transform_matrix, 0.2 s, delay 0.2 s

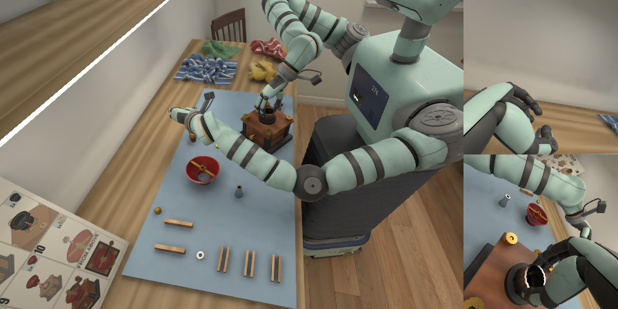R 424 -15 137, 1 -5 -100, 93 36 -1, 32, tips 13 17 104, 20 61 105, 6 61 106. L 695 -58 131, -9 -90 -43, -99 10 0, 10, tips 14 -23 90, 15 -55 92, 5 -36 63. Camera 598 555 594, -6 -65 -76, -100 9 0
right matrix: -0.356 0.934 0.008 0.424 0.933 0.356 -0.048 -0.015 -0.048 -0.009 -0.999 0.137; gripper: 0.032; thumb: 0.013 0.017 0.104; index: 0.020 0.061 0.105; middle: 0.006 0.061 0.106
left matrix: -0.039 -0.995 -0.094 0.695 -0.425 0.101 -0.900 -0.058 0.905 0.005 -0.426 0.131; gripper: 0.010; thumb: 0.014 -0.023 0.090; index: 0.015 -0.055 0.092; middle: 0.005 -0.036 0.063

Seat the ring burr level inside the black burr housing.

right matrix: -0.356 0.934 0.009 0.425 0.933 0.356 -0.048 -0.015 -0.048 -0.008 -0.999 0.128; gripper: 0.017; thumb: 0.013 0.034 0.100; index: 0.019 0.053 0.104; middle: 0.006 0.052 0.103
left matrix: -0.039 -0.995 -0.094 0.695 -0.426 0.101 -0.899 -0.058 0.904 0.005 -0.427 0.131; thumb: 0.014 -0.024 0.090; middle: 0.005 -0.037 0.063
